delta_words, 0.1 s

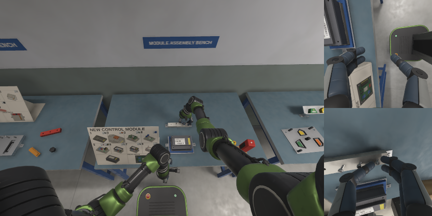R 190 924 503, 19 98 -10, 98 -18 4, 13, tips 0 -15 145, 12 14 146, -12 14 147. L 37 861 157, 25 95 19, -14 23 -96, 58, tips 0 38 145, 12 -37 147, -12 -37 146. Base. Camera 968, 0 82 58, 100 0 0

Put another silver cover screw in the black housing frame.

R right 0 close 4t500503501i500497501m500495500 L right 0 open 1t500500500i500499500m500499500 B500500500
